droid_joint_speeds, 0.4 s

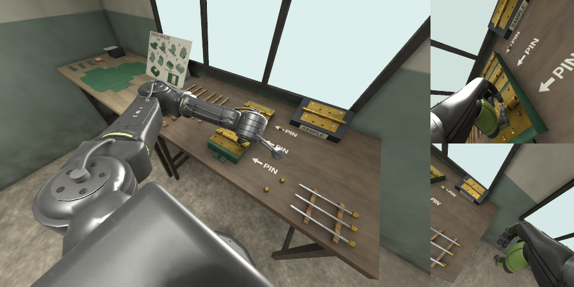R joints 116 75 -75 120 90 -95 45, 396 -316 1118, 0 0 -100, 100 0 0, 22, tips 15 28 124, 23 65 125, 6 65 125, -10 40 66, -21 39 59. L joints 80 43 -87 126 40 -104 69, 446 194 890, 1 39 -92, -100 1 -1, 5, tips 18 -32 107, 18 -60 108, 7 -45 63, -10 -43 56, -22 -42 51. Torso joints 354. Base. Head 37 50. Camera 83 46 1319, 51 39 -77, 60 -80 0

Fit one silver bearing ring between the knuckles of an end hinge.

[0.00, 0.00, 0.00, 0.00, 0.00, 0.00, 0.00, 0.77, 0.000, 0.000, 0.000, 0.000, 0.000, 0.000, 0.000, 0.000, 0.000, 0.000, 0.000, 0.000, 0.000, 0.000, 0.000, -0.06, 0.08, 0.05, 0.02, 0.00, 0.17, 0.02, 1.00, 0.000, 0.000, 0.000, 0.000, 0.000, 0.000, 0.000, 0.000, 0.000, 0.000, 0.000, 0.000, 0.000, 0.000, 0.000, 0.000, 0.000, 0.000, 0.000, 0.00, 0.00]
